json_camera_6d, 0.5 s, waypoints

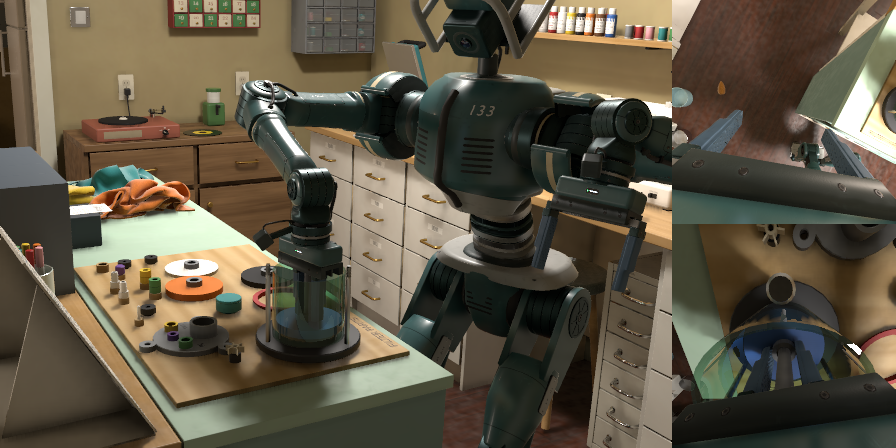R -45 143 1364, -2 96 27, -66 -22 72, 31. L 327 63 1110, -27 96 2, -69 -21 69, 110. Base. Camera 575, 2 -96 -27
{"right": {"position": [-0.045, 0.143, 1.364], "rotation": [-0.748, 0.160, -0.644, -0.663, -0.217, 0.717], "gripper": 0.031}, "left": {"position": [0.327, 0.063, 1.110], "rotation": [-0.669, -0.171, -0.724, -0.693, -0.211, 0.690], "gripper": 0.110}, "base": [0.000, 0.000, 0.000]}

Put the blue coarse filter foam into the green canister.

{"right": {"position": [-0.045, 0.146, 1.365], "rotation": [-0.749, 0.160, -0.643, -0.663, -0.217, 0.717], "gripper": 0.041}, "left": {"position": [0.326, 0.064, 1.110], "rotation": [-0.669, -0.171, -0.724, -0.693, -0.211, 0.690], "gripper": 0.110}, "base": [0.000, 0.000, 0.000]}
